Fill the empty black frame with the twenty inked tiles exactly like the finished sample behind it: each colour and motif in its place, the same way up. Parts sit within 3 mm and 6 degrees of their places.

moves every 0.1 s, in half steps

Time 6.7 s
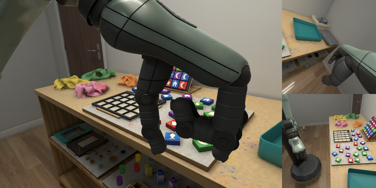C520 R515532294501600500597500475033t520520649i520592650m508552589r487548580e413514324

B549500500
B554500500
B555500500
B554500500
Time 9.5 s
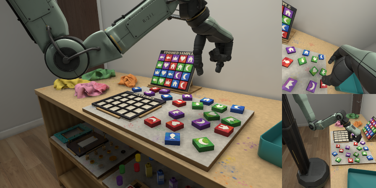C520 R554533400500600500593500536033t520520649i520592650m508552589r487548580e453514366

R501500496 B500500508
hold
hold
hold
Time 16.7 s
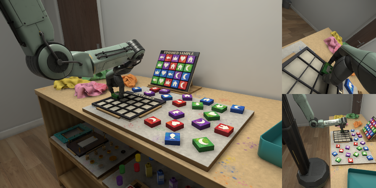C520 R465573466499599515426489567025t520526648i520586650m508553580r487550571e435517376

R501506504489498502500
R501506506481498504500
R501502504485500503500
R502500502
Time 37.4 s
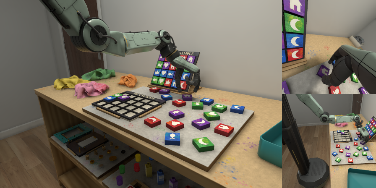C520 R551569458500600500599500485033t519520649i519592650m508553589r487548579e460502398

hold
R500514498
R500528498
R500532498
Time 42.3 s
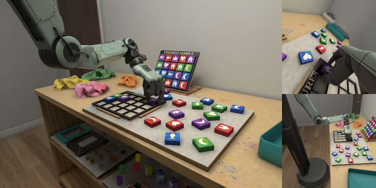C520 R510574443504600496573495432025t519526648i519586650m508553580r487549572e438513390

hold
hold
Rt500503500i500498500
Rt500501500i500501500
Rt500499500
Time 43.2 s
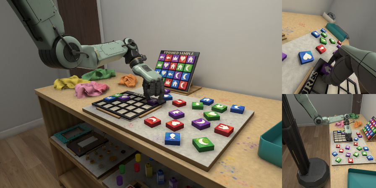C520 R510574443504600496573495432028t519523649i519588650m508553580r487549572e438513390

Ri500502500m500500502r500500502
Rm500499505r500499505
Rm500500507r500499506
R500496500t501498500i500502500m500500506
R500488500r500500503
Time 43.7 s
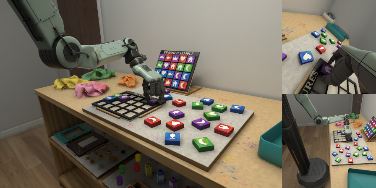C520 R510574443504600496573495432030t519522649i519590650m508553587r487548578e438513390

R502478498i500502500m500500502
R506470499t500499500
R525472499502500498500
R550482496505502497500
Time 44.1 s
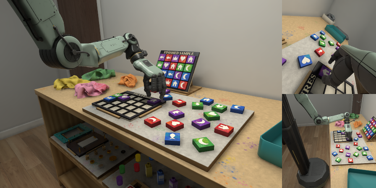C520 R513568443504600497573495432033t520520649i519592650m508553589r487548579e439513390

R577492495507502497500
R599498496507502495500
R609500494509502496500
R612500493509502494500
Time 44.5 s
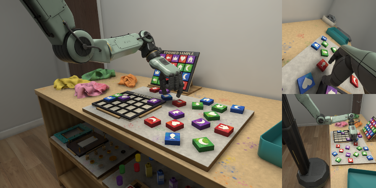C520 R533567442506600502572497430033t520520649i519592650m508553589r487548579e449508394

R614498493509502494500
R614500493509502494500
R608502494509502494500
R597506496507502493500
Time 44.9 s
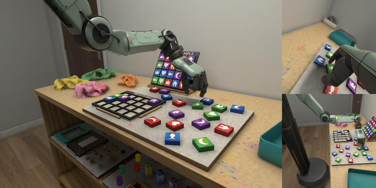C520 R557568441509599509571500429033t520520649i519592650m508553589r487548579e464500398

R577506495507502493500
R547504498
R523504499503500496500
hold
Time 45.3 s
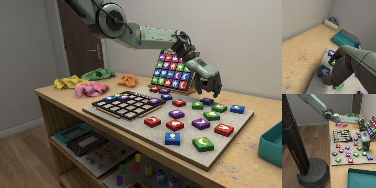C520 R570569441512599512570500429033t520520649i519592650m508553589r487548579e473492401

hold
hold
hold
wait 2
R500500502
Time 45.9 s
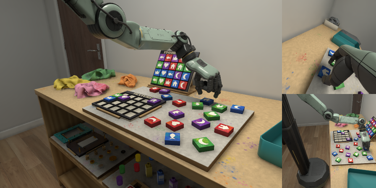C520 R570569441512598512570500429033t520520649i519592650m508553589r487548579e473493401

R499500504
hold
hold
hold
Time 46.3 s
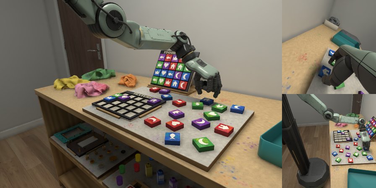C520 R570569442512598512570500429033t520520649i519592650m508553589r487548579e473492401

R500514500
R500528498
R500532498
R500526500t500502500i500498500
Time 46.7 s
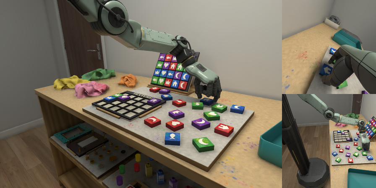C520 R570575441512598512570500429033t520520649i519592650m508553589r487548579e475490402

R500518500t500505500i500495500
R500508500i500495500
Rt500504500i500495500
Rt500499500i500499500
Rt500503499i500496499m500500499r500500499
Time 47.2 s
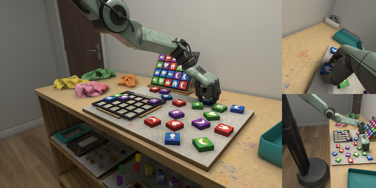C520 R570576441512598512570500429026t520524649i519587650m508553589r487548579e476489403

Rt500504499i501495499m500500496r500500496
R500490500t500505499
R498476500m500500496r500500496
R494462501t500504500m500500496r500500497
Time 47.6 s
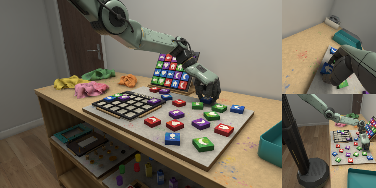C520 R570574441512598512570500429025t520525648i520586650m508553585r487549575e474490402

R486458497m500500496r500501497
R465468493500500502500m500500497
R441486490
R421496486499500504500i500495500m500500499r500501499
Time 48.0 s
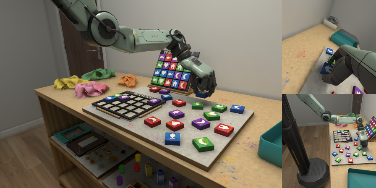C520 R562567440512599512570501429025t519525649i520586650m508553581r487549572e466499397

R405500484501498504500
R393502482501498504500
R384502480499498506500t501505499
R376502476498498508500
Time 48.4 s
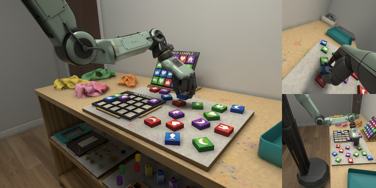C520 R539567436509599513571503430025t520525649i519586650m508553580r487550572e448511387

R374504478500498508500
R374502478
R374502478499500506500
R372504478500498508500
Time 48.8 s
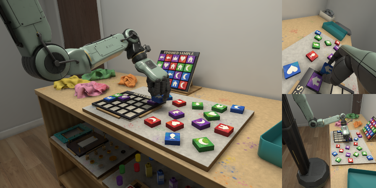C520 R511567431505599513571505430024t520526648i519586650m508553580r487550572e431518374

R374504478500498508500
R378504479500498508500
R388506479498498508500
R410508483498500508500
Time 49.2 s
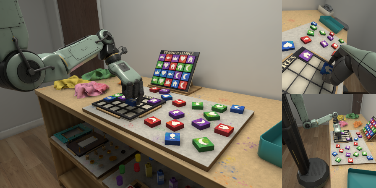C520 R485567426501599513572508431024t520526648i519586650m508553580r487550572e420520360

R441508490
R470506496
R488504500499498504500
hold
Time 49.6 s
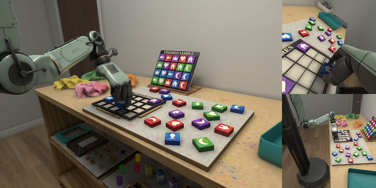C520 R476568424499599513572510431024t520526648i519586650m508553580r487550572e418520356

hold
R500512500500498500500
R500522502498496500500
R500520502
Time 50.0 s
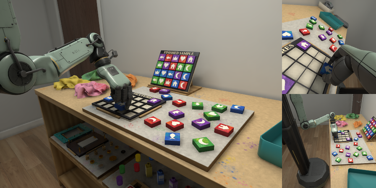C520 R476571424498599512573510433024t520526648i519586650m508553580r487550572e418520356

R500512500
R502506498
R504504499
R502504500
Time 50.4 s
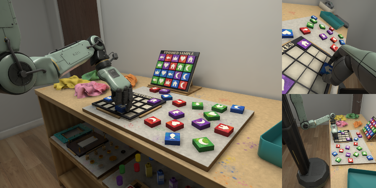C520 R476573424498599512573509433024t520526648i519586650m508553580r487550572e418520356

R500506502501500496500
R496510501499500484500t499505500i501495499
R492512500497500473500
R494508501498500481500
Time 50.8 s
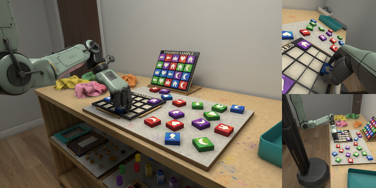C520 R476575424509599511574501433025t519525649i520585650m508553580r487550572e417520354

hold
R500502500
hold
Rt500504499i500496499
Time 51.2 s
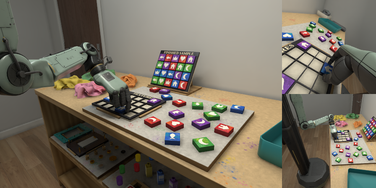C520 R476575424512599511574499433025t519525649i520586650m508553580r487550572e417520354

Rt500501500i500499500
Rt500499500i500501500
hold
R500500500500500498500t500499500i500501500
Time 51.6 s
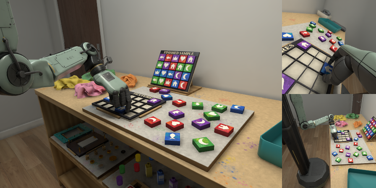C520 R476575424512599511574499433027t519524649i519587650m508553580r487550572e417520354

Rt500499500i500501500
Rt500497500i500503500
Rt500496500
hold
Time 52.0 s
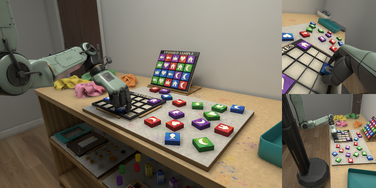C520 R476575424513599511574498433031t519521649i519590650m508553580r487550572e417520353

Rt500499500m500500503r500499503
Ri500501500m500500506r500499505
R500490500t500499500i500502500m500500507r500499506
R500480500m499500505r500499504
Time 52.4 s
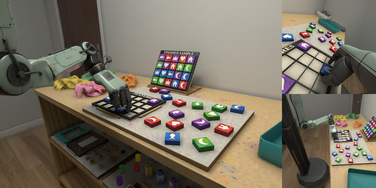C520 R476573424513599511574498433033t519520649i519591650m508553587r487549577e417520353

R505472497500500502500m499500503r500499503
R512468490500502502500t501500500
R532474472497506504500m500500501
R555488452493512507500
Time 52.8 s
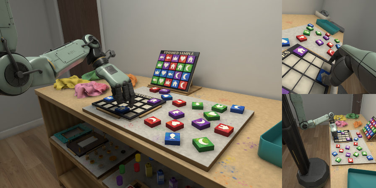C520 R481568420510599509572499430033t520520649i519592650m508552589r487548579e417520354

R574496440492514509500
R584500432492516509500m500500501
R586504428492516509500
R584506430490516508500
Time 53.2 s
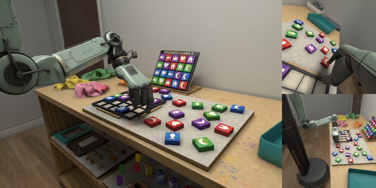C520 R498568405503600503563501423033t520520649i519592650m508552590r487548579e419520358

R564506446493514507500
R539506469495508503500
R517504485
hold
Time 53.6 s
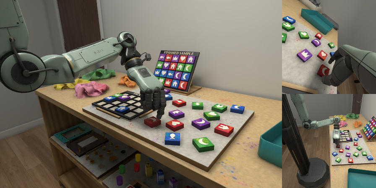C520 R506569398500600501559501419033t520520649i519592650m508552590r487548579e422520361

R500500500498500500500
hold
hold
R500512500
